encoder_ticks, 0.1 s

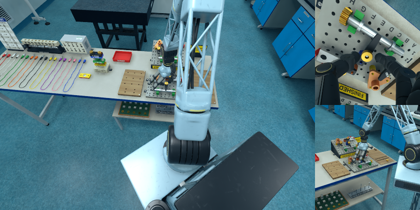R joints 37 35 9 121 -13 25 -98, 538 -273 89, 0 -1 -100, 18 98 -1, 33, tips 0 -29 176, 30 125 157, 0 27 178, -30 124 157. Torso joints 626. Camera -2 165 876, 44 -29 -85, -55 -83 0
2469,2443,2149,3424,1904,2331,936,33,0,-29,176,30,125,157,0,27,178,-30,124,157,626

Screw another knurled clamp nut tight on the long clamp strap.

2539,2460,2207,3407,1926,2360,817,33,0,-29,176,30,124,157,0,27,178,-30,124,157,626
